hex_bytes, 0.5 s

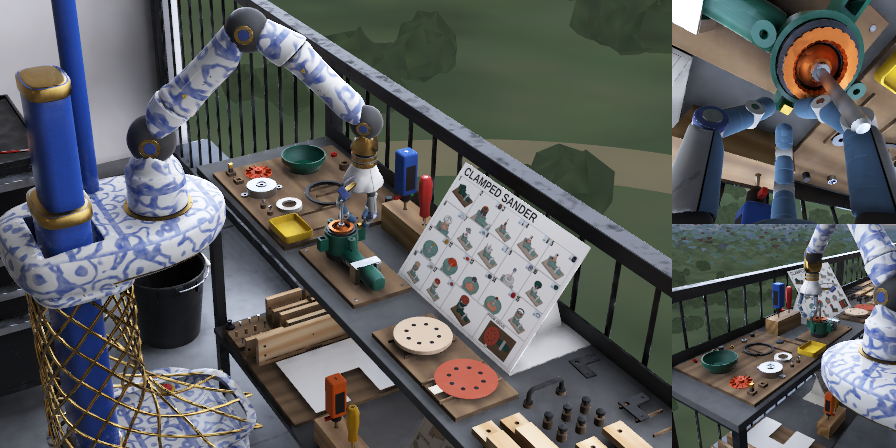R 59 1198 2087, -3 100 4, -48 -5 87, 22, tips 0 -18 146, 16 10 145, -17 10 147. Base. Camera 1298, 0 50 86, 100 0 0

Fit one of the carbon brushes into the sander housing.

80080B719800800800D0B8007F3800812802817800800800800800800
